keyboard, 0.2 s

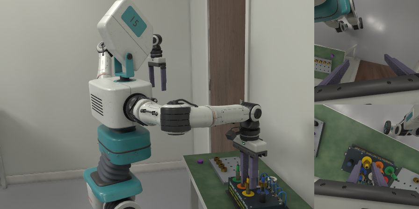R 296 541 1015, 0 100 0, -36 0 93, 35. L -12 309 1732, 0 100 0, -46 0 89, 128. Base. Camera 652, -1 23 97, 100 5 0

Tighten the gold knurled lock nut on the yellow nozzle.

R> x18
